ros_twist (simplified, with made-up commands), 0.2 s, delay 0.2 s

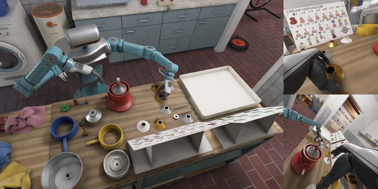R 558 -121 1095, 11 13 -99, 64 75 17, 96, tips 15 -12 123, 21 106 124, 4 106 125. L 728 276 831, -17 -47 -87, -94 34 0, 26, tips 16 -18 106, 16 -76 107, 6 -44 75. Base. Camera 1196 -289 1767, -47 40 -79, 60 80 4

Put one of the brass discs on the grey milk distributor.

right_twist: {linear: {x: 0.000, y: 0.000, z: 0.000}, angular: {x: 0.00, y: 0.00, z: 0.00}}
right_gripper: {position: 0.096}
right_thumb: {thumb_x: 0.000, thumb_y: 0.000, thumb_z: 0.000}
right_index: {index_x: 0.000, index_y: 0.000, index_z: 0.000}
right_middle: {middle_x: 0.000, middle_y: 0.000, middle_z: 0.000}
left_twist: {linear: {x: 0.000, y: 0.000, z: 0.000}, angular: {x: 0.00, y: 0.00, z: 0.00}}
left_gripper: {position: 0.019}
left_thumb: {thumb_x: 0.002, thumb_y: -0.018, thumb_z: 0.000}
left_index: {index_x: 0.002, index_y: 0.019, index_z: 0.001}
left_middle: {middle_x: 0.000, middle_y: 0.000, middle_z: 0.000}
cmd_vel: {linear: {x: 0.000, y: 0.000}, angular: {z: 0.00}}
